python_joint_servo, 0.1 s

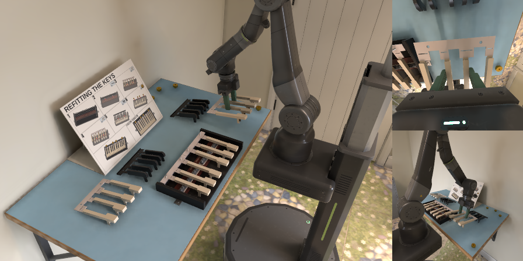R joints 8 29 110 -2 52 -4, 366 -113 111, -20 1 -98, -5 -100 0, 53. Torso joints 456. Base. Camera -75 1109 1004, 35 -70 -63, -89 -45 1
arm.servo_j([0.139, 0.510, 1.926, -0.026, 0.906, -0.069])
arm.gripper.move(0.053)
torso.move(0.456)
base.move(0.000, 0.000, 0.000)

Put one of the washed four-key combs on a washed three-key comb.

arm.servo_j([0.127, 0.510, 1.929, -0.024, 0.906, -0.058])
arm.gripper.move(0.043)
